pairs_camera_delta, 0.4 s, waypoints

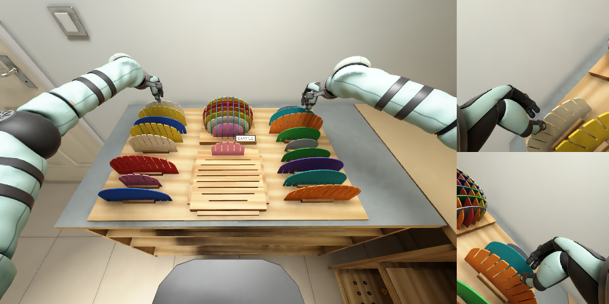R 279 -167 599, 0 53 85, 0 -85 53, 16, tips 13 25 104, 18 54 105, 4 54 105. L -282 -226 683, 0 53 85, 0 85 -53, 16, tips 13 -25 105, 18 -53 106, 4 -53 106. Base. Head 0 45. Camera 1370, 0 -62 -78

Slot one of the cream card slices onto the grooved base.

R: position x=+0 y=+0 z=+0 grip=+1 thumb thumb_x=+0 thumb_y=+0 thumb_z=+0 index index_x=+0 index_y=+0 index_z=+0 middle middle_x=+0 middle_y=+1 middle_z=+0 | L: position x=+0 y=+15 z=+20 rotation rx=+0.0 ry=+0.0 rz=+0.1 grip=+1 thumb thumb_x=+0 thumb_y=+0 thumb_z=+0 index index_x=+0 index_y=+0 index_z=+0 middle middle_x=+0 middle_y=+0 middle_z=+0 | base forward=+0 left=+0 turn_left=+0.0 | head pan=-0.1 tilt=-0.1
